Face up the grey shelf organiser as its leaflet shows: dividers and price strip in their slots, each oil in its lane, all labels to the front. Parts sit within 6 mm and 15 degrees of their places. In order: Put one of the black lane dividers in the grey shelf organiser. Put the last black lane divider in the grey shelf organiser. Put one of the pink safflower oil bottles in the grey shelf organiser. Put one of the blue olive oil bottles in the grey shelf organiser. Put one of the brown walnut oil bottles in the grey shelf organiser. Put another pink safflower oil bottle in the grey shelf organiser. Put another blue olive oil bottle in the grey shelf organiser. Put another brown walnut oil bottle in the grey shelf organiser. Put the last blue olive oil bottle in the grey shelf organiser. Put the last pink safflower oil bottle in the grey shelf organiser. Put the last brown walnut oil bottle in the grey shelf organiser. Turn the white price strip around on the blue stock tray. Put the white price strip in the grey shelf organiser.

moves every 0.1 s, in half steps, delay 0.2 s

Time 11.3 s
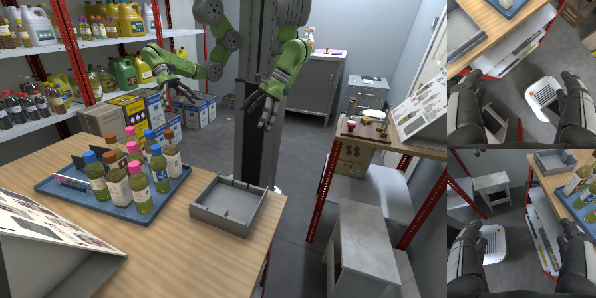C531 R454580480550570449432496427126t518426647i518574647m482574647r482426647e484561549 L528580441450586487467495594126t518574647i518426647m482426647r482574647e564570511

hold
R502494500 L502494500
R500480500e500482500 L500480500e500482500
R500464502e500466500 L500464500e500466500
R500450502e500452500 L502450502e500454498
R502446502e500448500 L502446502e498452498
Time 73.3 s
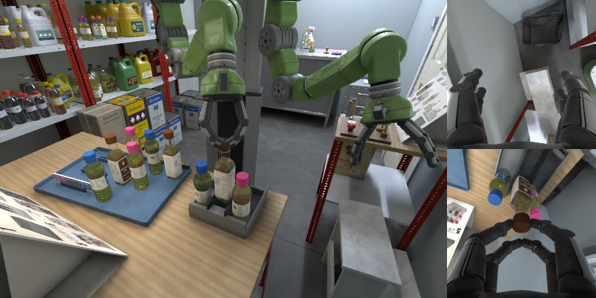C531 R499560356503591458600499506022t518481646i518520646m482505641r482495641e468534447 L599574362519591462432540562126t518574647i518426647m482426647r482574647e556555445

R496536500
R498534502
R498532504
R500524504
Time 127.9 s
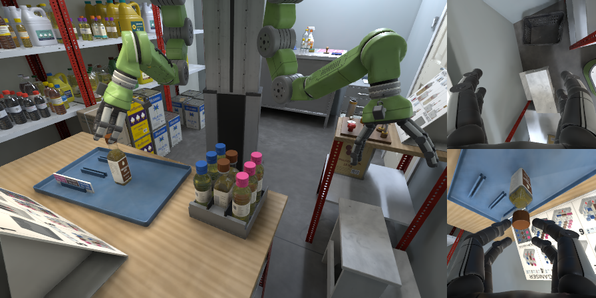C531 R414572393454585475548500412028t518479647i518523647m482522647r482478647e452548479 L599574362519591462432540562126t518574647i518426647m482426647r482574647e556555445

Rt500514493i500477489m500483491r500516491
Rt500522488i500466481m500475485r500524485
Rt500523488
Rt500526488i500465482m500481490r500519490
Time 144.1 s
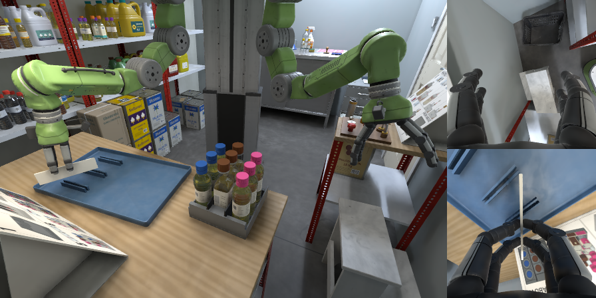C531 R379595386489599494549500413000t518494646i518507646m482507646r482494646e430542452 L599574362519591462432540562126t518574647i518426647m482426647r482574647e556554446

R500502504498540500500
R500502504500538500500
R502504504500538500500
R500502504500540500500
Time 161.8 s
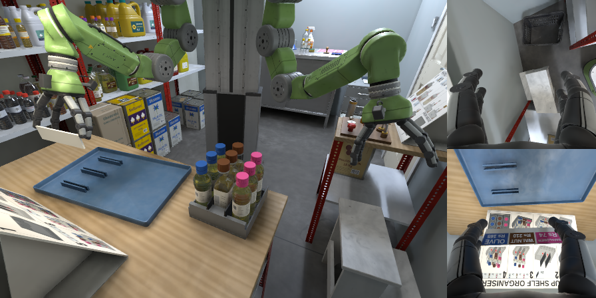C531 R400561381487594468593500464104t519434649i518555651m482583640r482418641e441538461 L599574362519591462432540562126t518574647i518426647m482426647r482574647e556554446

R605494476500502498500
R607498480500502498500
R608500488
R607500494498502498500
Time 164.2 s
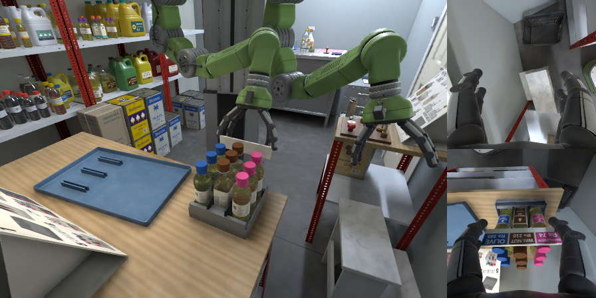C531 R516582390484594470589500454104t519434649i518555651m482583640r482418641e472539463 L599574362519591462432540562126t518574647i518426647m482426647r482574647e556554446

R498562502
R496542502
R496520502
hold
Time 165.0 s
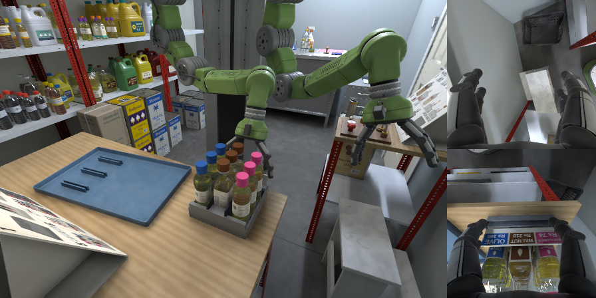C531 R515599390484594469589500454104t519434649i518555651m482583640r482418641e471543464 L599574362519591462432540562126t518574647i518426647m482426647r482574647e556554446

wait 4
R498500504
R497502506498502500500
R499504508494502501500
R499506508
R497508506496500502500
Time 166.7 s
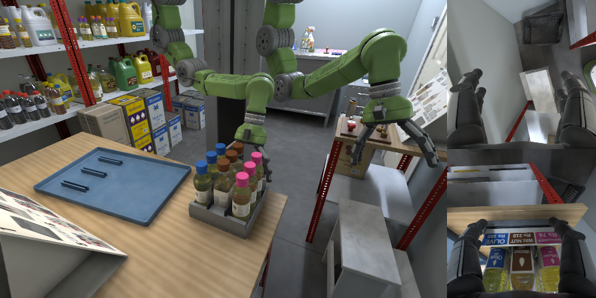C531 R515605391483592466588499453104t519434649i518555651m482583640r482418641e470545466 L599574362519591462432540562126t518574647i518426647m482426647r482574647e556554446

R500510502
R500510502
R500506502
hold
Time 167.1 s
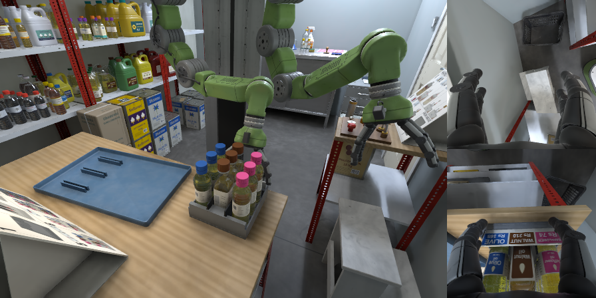C531 R515607391483592466588499453104t519434649i518555651m482583640r482418641e470546466 L599574362519591462432540562126t518574647i518426647m482426647r482574647e556554446

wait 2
Rt500498499i500503499m500490504r500510504
R498496502t500488495i500517494m500497501r500502500
Rt500478489i500531487m500505497r500494496
Rt500479489i500532486m500507496r500492495
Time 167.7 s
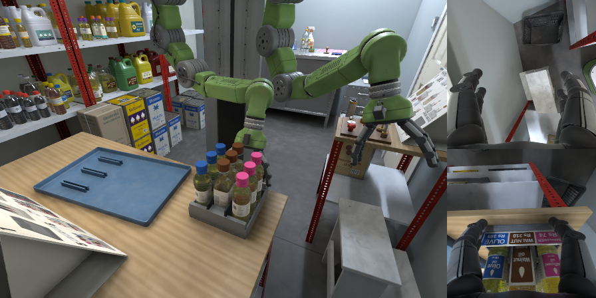C531 R515608391483592466588499453107t519433648i518556651m482583640r482418641e470546466 L599574362519591462432540562126t518574647i518426647m482426647r482574647e556554446

Rt500487492m500508495r500492495
Rt500494496i500510494m500505497r500495497
Rm500502499
hold
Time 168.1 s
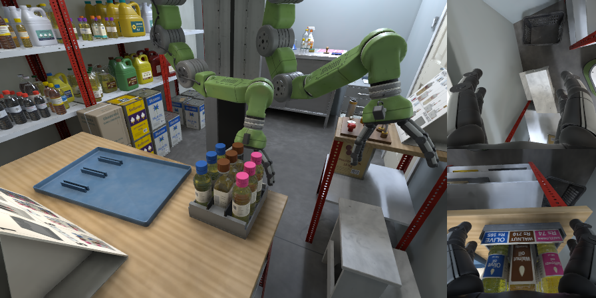C531 R515607390483592466588499453126t519410636i518589637m482590636r482410636e470546466 L599574362519591462432540562126t518574647i518426647m482426647r482574647e556554446

hold
hold
hold
hold
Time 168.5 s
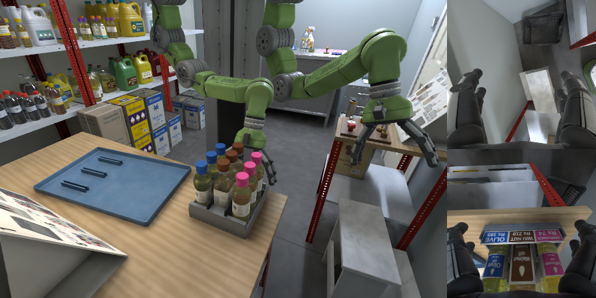C531 R515607390483592466588499453126t519409635i518591636m482591636r482409635e470546466 L599574362519591462432540562126t518574647i518426647m482426647r482574647e556554446

hold
R501484508
R506472517500498500500
R511466525502490498500
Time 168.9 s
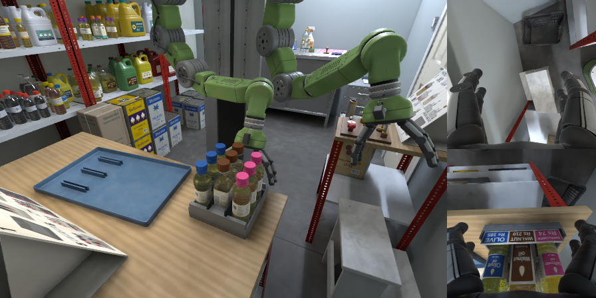C531 R515607391483592466588499453126t519409635i518591636m482591636r482409635e470545466 L599574362519591462432540562126t518574647i518426647m482426647r482574647e556554446

R513466532504482498500
R514466534504474498500
R514470534506468499500
R513472532508464499500
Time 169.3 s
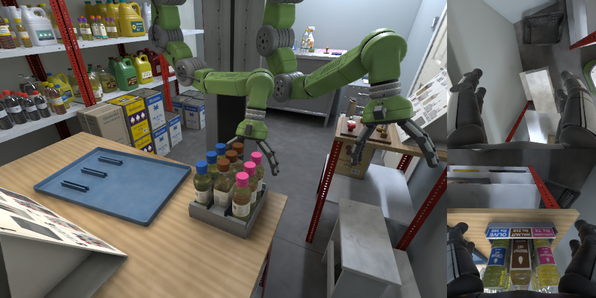C531 R518600396487593466592499462126t519409635i518591636m482591636r482409635e468544469 L599574362519591462432540562126t518574647i518426647m482426647r482574647e556554446

R511472527508464499500
R509470525508464501500
R509466523508466501500
R508464521508468501500
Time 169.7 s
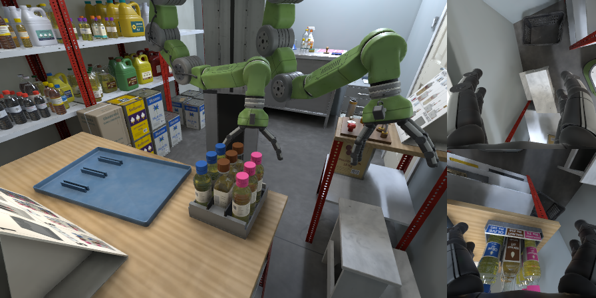C531 R521594402496595468599500487126t519409635i518591636m482591636r482409635e465544472 L599574362519591462432540562126t518574647i518426647m482426647r482574647e556554446

R504464517506472501500
R503468512504480500500
R501476508504486500500
R499486506
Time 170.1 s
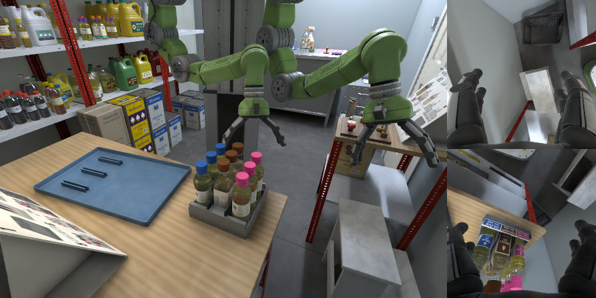C531 R523587405502596473600501509126t519409635i518591636m482591636r482409635e464542472 L599574362519591462432540562126t518574647i518426647m482426647r482574647e556554446

hold
hold
hold
hold
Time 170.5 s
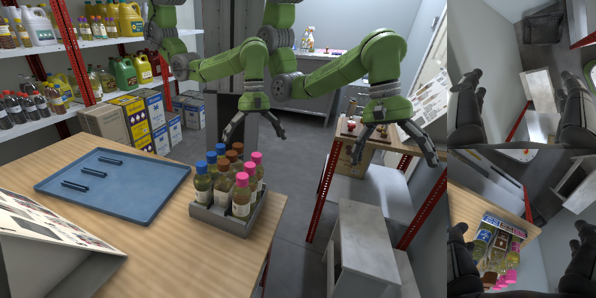C531 R523585406503597474599500513126t519409635i518591636m482591636r482409635e465541472 L599574362519591462432540562126t518574647i518426647m482426647r482574647e556554446

hold
hold
hold
R500500502
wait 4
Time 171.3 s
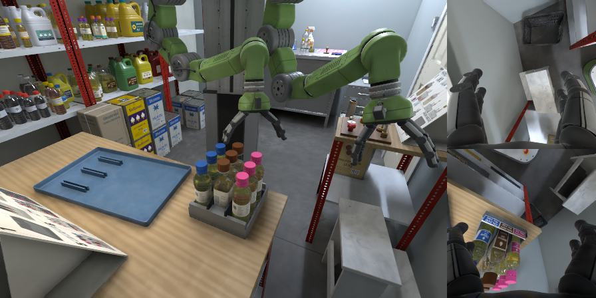C531 R523585406503597474599501513126t519409635i518591636m482591636r482409635e465541472 L599574362519591462432540562126t518574647i518426647m482426647r482574647e556554446

hold
R498498502
hold
hold
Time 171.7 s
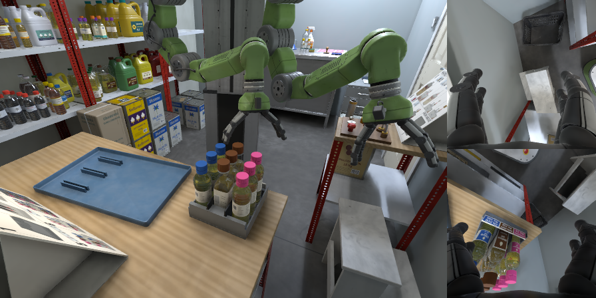C531 R523585406503597474599500513126t519409635i518591636m482591636r482409635e465541472 L599574362519591462432540562126t518574647i518426647m482426647r482574647e556554446

done
